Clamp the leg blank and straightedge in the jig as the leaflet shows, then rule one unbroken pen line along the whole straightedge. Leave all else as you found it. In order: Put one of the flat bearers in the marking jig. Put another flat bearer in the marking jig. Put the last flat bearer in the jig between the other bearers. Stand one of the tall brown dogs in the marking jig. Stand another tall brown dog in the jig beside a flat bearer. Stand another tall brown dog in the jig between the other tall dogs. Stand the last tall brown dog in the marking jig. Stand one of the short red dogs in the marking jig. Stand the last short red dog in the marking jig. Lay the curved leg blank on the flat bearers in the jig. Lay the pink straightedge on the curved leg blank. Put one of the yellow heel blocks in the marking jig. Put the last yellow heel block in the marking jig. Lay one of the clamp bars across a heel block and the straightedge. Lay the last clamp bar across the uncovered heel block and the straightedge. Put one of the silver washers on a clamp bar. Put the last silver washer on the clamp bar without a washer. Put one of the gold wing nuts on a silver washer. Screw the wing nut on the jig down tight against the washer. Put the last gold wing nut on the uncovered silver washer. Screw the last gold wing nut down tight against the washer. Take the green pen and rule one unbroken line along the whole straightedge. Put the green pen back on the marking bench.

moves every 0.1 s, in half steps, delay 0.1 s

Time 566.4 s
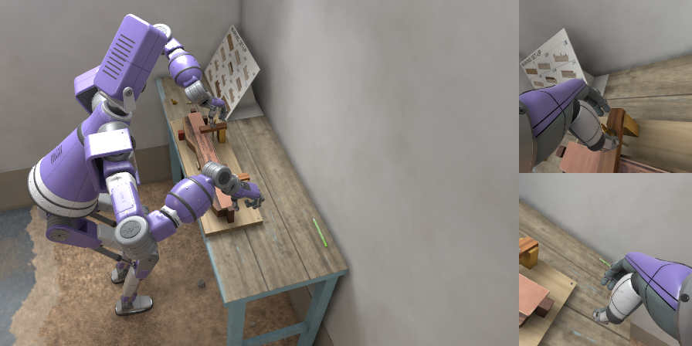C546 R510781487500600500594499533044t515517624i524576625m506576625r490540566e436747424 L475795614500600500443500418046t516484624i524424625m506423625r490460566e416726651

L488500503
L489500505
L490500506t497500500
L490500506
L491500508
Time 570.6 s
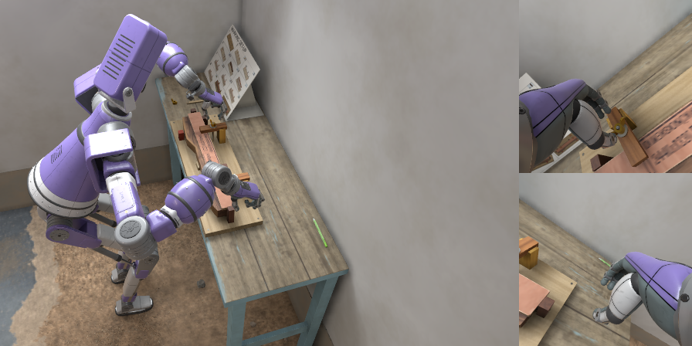C546 R510781487500600500594499533044t515517624i524576625m506576625r490540566e436747424 L472791614500600500402500481036t515479624i524428625m506428625r490460566e393731662

L500524496500518500500
L501532497
L500530500
L500518500
hold
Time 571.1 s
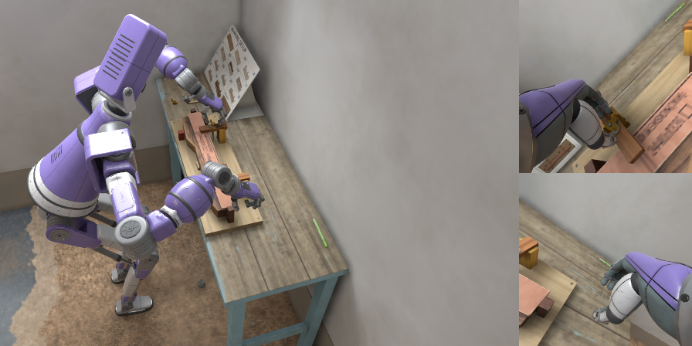C546 R510781487500600500594499533044t515517624i524576625m506576625r490540566e436747424 L472797613500600500400500492036t515479624i524428625m506428625r490460566e393735663

hold
Lt500498500i500501500m500501500
Lt500494500i500505500m500505500
hold
Lt500495500i500505500m500505500
Lt500496500i500505500m500505500
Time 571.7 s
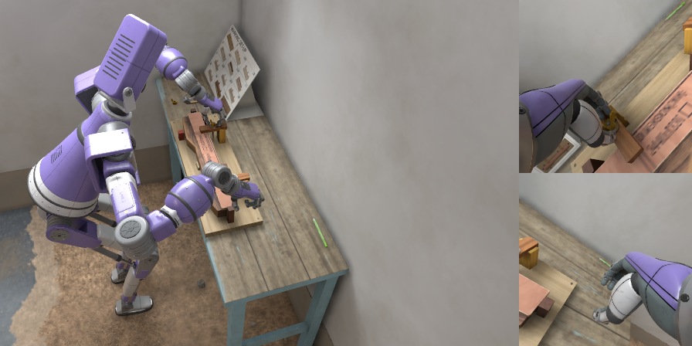C546 R510781487500600500594499533044t515517624i524576625m506576625r490540566e436747424 L472797613500600500400500492026t515474624i524432625m506433625r490460566e393735663

Lt500496500i500505500m500505500
Lt500496500i500505500m500505500
Lt500501500i500505500m500505500
Lt500501500i500505500m500505500
Li500505500m500505500
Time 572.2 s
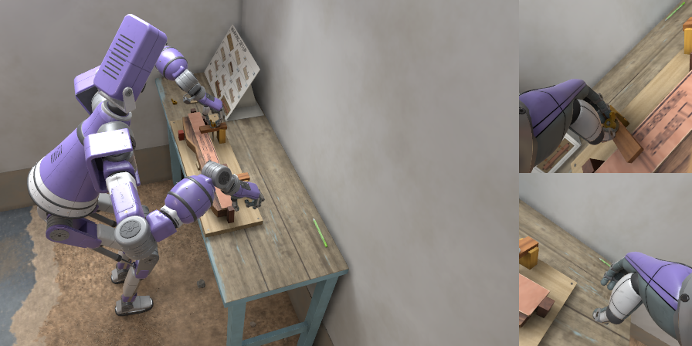C546 R510781487501600500594499533044t515517624i524576625m506576625r490540566e436747424 L472797613500600500400500492016t515471625i524440626m506441625r490460566e393735663

Li500501500m500505500
Lm500505500
Lt500497499i499502499
Lt501485496i498509497m499505497r500500498
L500500500500502500500t502478493i498512496m499508495r500500497
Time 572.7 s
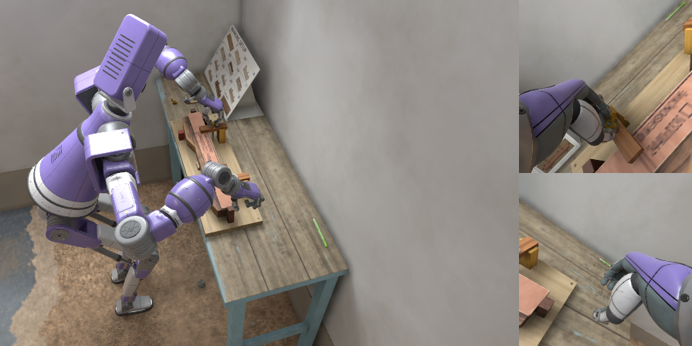C546 R510781487500600500594499533044t515517624i524576625m506576625r490540566e436747424 L472797613500600500400500492011t515470624i524441626m506447626r490460566e393735663

L500500500500516500500t503476491i498513495m499509494
L500498500500536500500t504473490i497516494m499509495r500500497
L499498498500552500500t504470487i496518493m499509495r500500497
L501500497500556500500t504466484i496521491m500507496e482500504
L501500497500556500500t503464481i496526487r500499497
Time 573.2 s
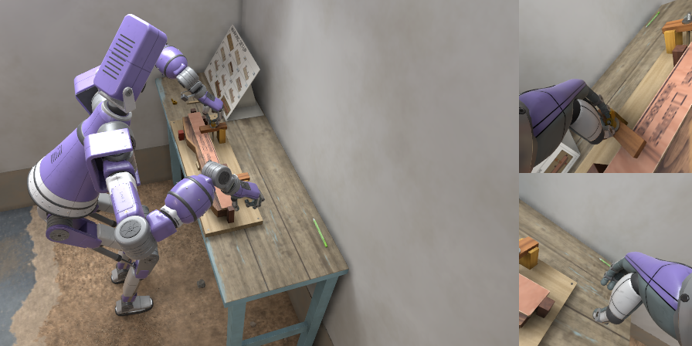C546 R510781487501600500594499533044t515517624i524576625m506576625r490540566e436747424 L471797613500600500402500519003t516466624i523440626m505456620r490460561e389736664

L501500497500556500500t503464481m501502499
L500500496500556500500m500502499r500499497
L500500496500556500500i495527487m500500501
L500500496500556500500
L500500496500558500500t500465481i496528486m500498502r500499499
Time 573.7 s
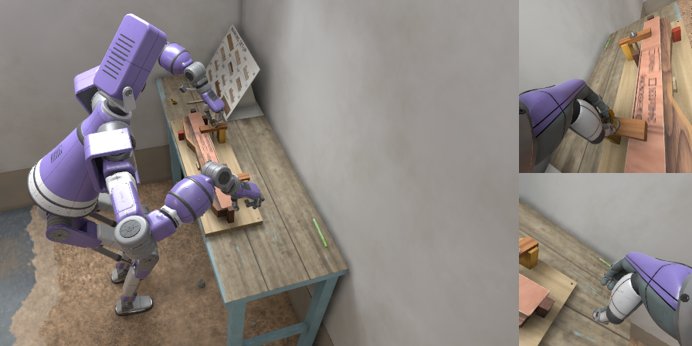C546 R510781487500600500594499533044t515517624i524576625m506576625r490540566e436746424 L472797614501600500422501562002t519465623i523440626m505457620r490458557e389738664

L498500497501558502500t498466482i496527487m499506495e529506494
L498500497501558502500
L498500497501560502500
L495500496499560503500t495467483i496526489m500501500
L493500497501550502500
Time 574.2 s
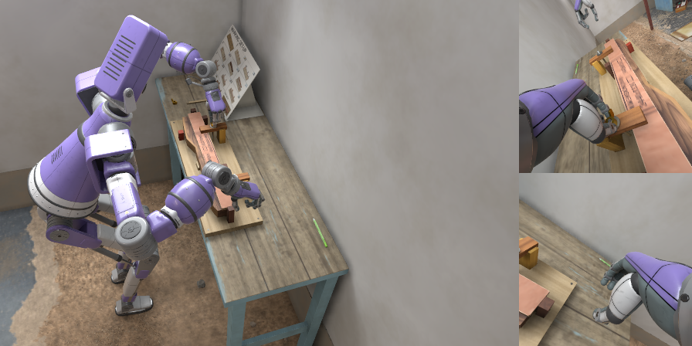C546 R510781487501600500594499533044t515517624i524576625m506576625r490540566e436747424 L473797613501600500460501592000t522465623i523439626m505463615r490457556e398741662

L493500497502534503500t494464482i494529488m500502500
L489500497502526503500e519498493
L489500497502524503500e519494493
L490500499502524503500t491464482i494529488
L490500499502524503500t490462480i493530487m500502499
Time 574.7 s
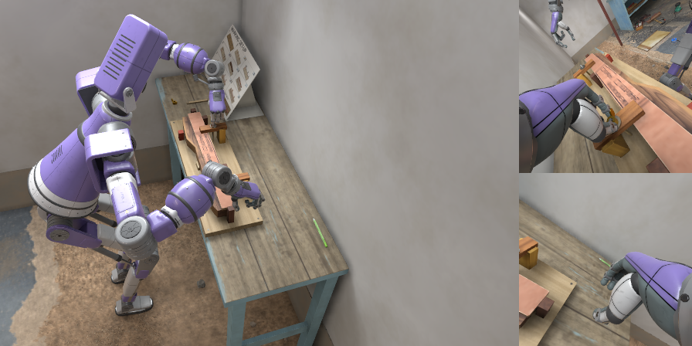C546 R510781487500600500594500533044t515517624i524576625m506576625r490540566e436747424 L473797613502600499483501599000t524464623i524438627m505464616r490457556e403741661

L490502499502524503500
L492502498502524503500t489463481i495533487m500502500
L489502497502526503500
L498500501500498500500
L498500501t487461479i494533486m499502499
